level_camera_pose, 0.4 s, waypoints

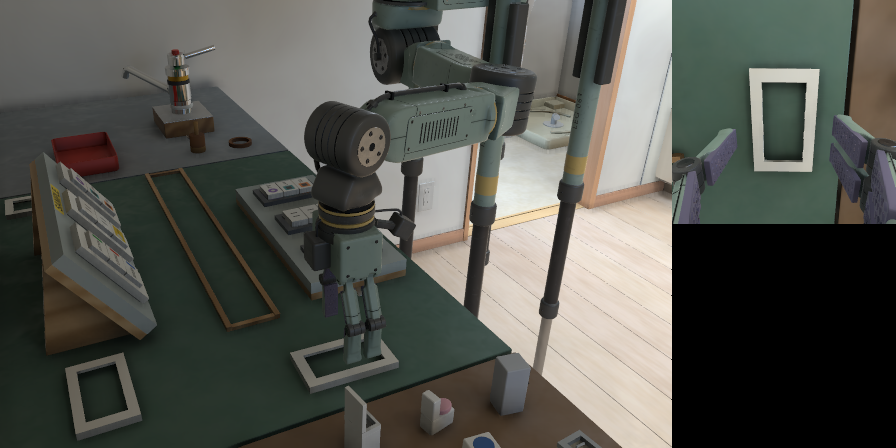R 12 483 643, 0 100 0, 40 0 -92, 83. Base. Camera 540, 0 47 88, 100 0 0
R503621411500600500540500408083 B500500500

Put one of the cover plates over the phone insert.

R502629411
